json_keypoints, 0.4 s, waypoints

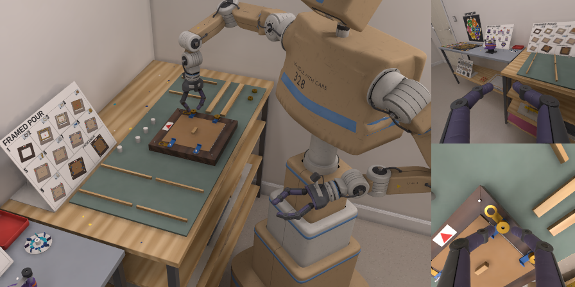R 233 -563 873, 0 0 -100, -100 7 0, 28, tips 0 -22 146, 0 22 147. L 331 179 969, 91 -33 -27, -34 -94 0, 34, tips 0 25 146, 0 -25 146. Base. Camera 969 905 1937, -40 -69 -61, -87 50 1
{"right": {"points": [233.6, -562.6, 992.8, 257.3, -564.3, 872.7, 209.4, -560.8, 872.8], "thumb": [0.0, -22.5, 146.1], "index": [0.0, 22.1, 146.7]}, "left": {"points": [221.8, 218.1, 1001.4, 321.5, 153.6, 969.4, 339.7, 204.2, 969.3], "thumb": [0.0, 25.1, 145.6], "index": [0.0, -25.3, 146.2]}, "base": [0.0, 0.0, 0.000]}

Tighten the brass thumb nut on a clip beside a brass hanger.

{"right": {"points": [233.6, -563.2, 989.5, 249.7, -545.7, 869.5, 217.7, -581.2, 869.5], "thumb": [0.0, -22.6, 146.1], "index": [0.0, 22.2, 146.7]}, "left": {"points": [221.7, 218.1, 1001.5, 321.3, 153.3, 969.4, 339.6, 204.4, 969.3]}, "base": [0.1, 0.0, 0.000]}
